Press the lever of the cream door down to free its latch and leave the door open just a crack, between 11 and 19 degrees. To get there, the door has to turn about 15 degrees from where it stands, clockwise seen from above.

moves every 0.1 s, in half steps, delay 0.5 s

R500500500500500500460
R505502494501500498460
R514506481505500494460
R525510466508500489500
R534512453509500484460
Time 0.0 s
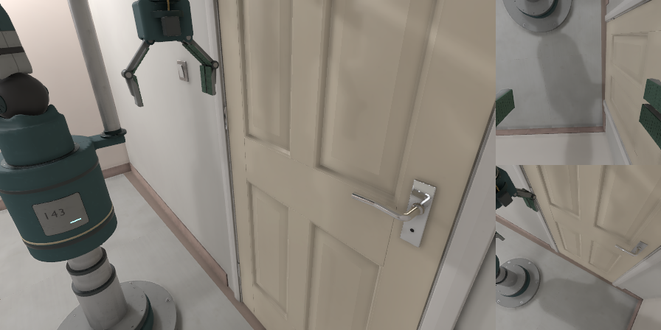C527 R454538423500600500584500555164e316391455

R545516442511498481460
R556522430515498476460
R564524420516500475466
R564524420515500473500
R565524421515500473500
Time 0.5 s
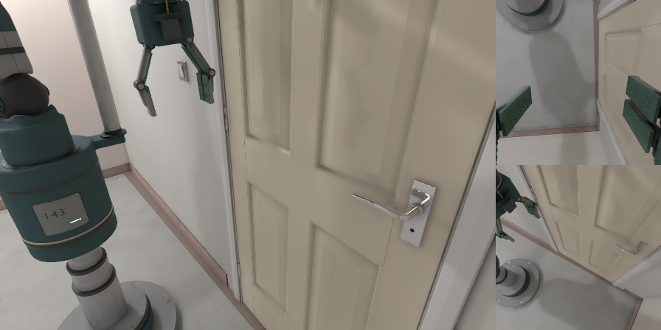C527 R459540416508600506583490555112e321391456

R567524423515500473500
R568524424515500473500
R569524426515500473500
R570526428515500473500
R570528428516500475500
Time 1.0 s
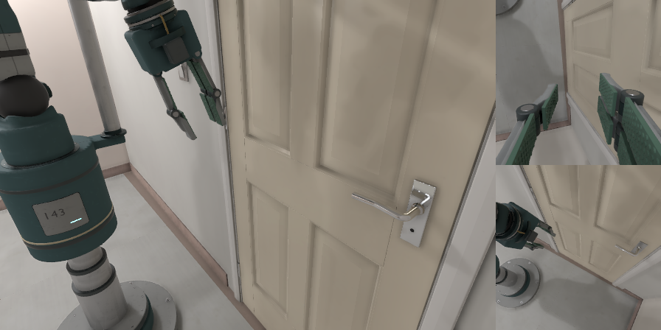C527 R476547396530592523577462552058e342390447

R570528432516500475500
R573528434516500475500
R573526442515500476500
R572528446515500476500
R574530453515500476500
